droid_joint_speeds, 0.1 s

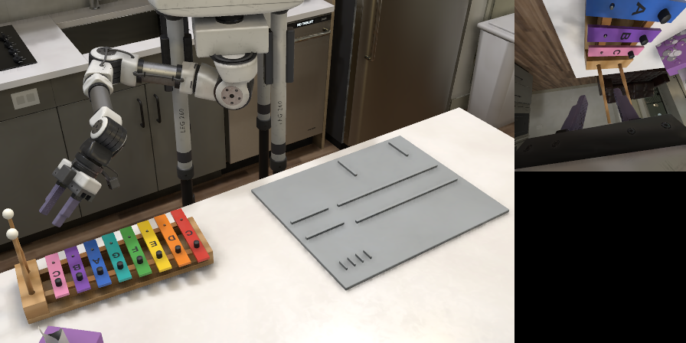R joints 103 101 -87 113 -128 69 -106, 655 -468 174, 46 -64 -62, 81 59 -1, 48. Torso joints 645. Base. Camera 1741 -162 1041, -80 12 -59, 15 99 0

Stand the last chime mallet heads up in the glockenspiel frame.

[0.15, 0.17, 0.25, 0.19, 0.27, 0.13, -0.02, 0.45, 0.000, 0.000, 0.000, 0.00]
